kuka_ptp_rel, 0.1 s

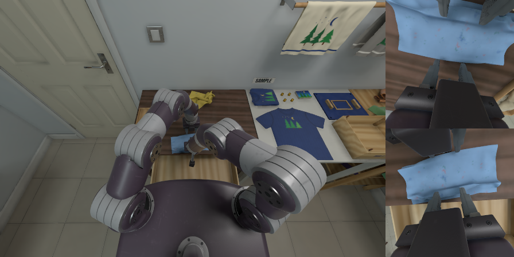R joints -36 12 91 57 79 -12 -50, 399 2 830, 42 5 -91, 9 -100 -2, 46. L joints -22 58 24 65 -1 30 -151, 507 9 827, 4 -1 -100, -9 100 -1, 46. Torso joints 767. Base. Head 0 57. Camera 13 0 1629, 54 0 -84, 0 -100 0

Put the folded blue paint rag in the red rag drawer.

R: PTP_REL {A1 -0.14, A2 0.01, A3 0.94, A4 -0.98, A5 -0.36, A6 -0.20, A7 0.48}
L: PTP_REL {A1 -0.03, A2 0.26, A3 0.05, A4 -0.13, A5 -0.01, A6 -0.18, A7 0.04}
